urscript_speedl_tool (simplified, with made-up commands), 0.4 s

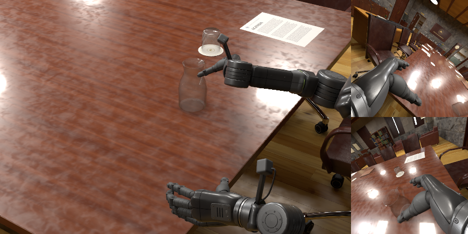R 124 868 1553, -61 53 59, 70 0 72, 96, tips 15 -12 123, 21 106 124, 4 106 125, -13 107 122, -28 104 102. L 52 797 918, -22 34 91, 97 1 23, 96, tips 15 12 123, 21 -106 124, 4 -106 125, -13 -107 122, -28 -104 102. Camera 1050, 0 56 83, 100 -1 0

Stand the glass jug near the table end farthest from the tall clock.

right: speedl(in_tool([-0.003, 0.003, 0.090, 0.00, 0.00, 0.00]), a=5)
right: rq_move(21)
right: set_thumb([0.000, 0.016, 0.002])
right: set_index([0.000, -0.018, 0.001])
right: set_middle([0.000, -0.017, 0.000])
right: set_ring([0.000, -0.018, 0.000])
right: set_little([0.000, -0.008, 0.004])
left: speedl(in_tool([0.000, 0.000, 0.000, 0.00, 0.00, 0.00]), a=5)
left: rq_move(0)
left: set_thumb([0.000, 0.000, 0.000])
left: set_index([0.000, 0.000, 0.000])
left: set_middle([0.000, 0.000, 0.000])
left: set_ring([0.000, 0.000, 0.000])
left: set_little([0.000, 0.000, 0.000])
